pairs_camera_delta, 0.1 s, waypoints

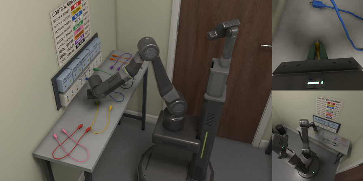R -248 67 1829, -8 50 86, 98 -10 15, 13. Base. Camera 1177, 1 -80 -60

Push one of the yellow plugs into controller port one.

position x=+3 y=-34 z=-47 rotation rx=+0.0 ry=-0.1 rz=+0.1 grip=-13 | base forward=+0 left=+0 turn_left=+0.0
